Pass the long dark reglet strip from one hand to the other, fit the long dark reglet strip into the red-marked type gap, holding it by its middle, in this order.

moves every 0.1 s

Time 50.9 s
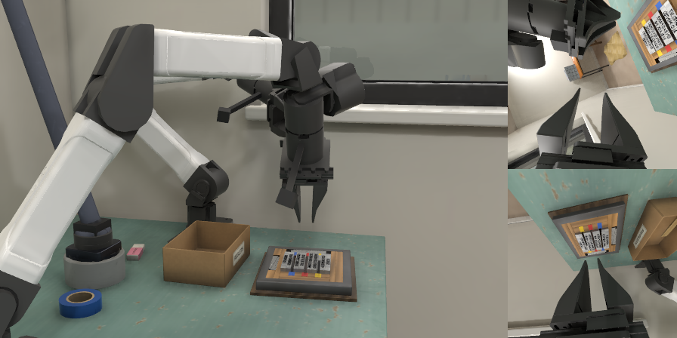C512 R523562461512586550401505516018 L525530491569534436505586551040

done
